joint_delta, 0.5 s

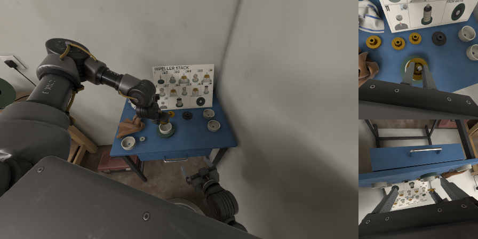R joints -24 -1 -32 130 -5 -49 -13, 346 19 870, 67 57 -47, -65 76 0, 110. L joints 98 37 -121 125 -59 -41 -11, 525 246 926, 54 -3 -84, -5 -100 0, 21. Torso joints 763. Base. Head 18 50. Camera 123 24 1455, 61 20 -77, 31 -95 0

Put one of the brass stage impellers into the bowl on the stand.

L479501499489515485482494 B500500500
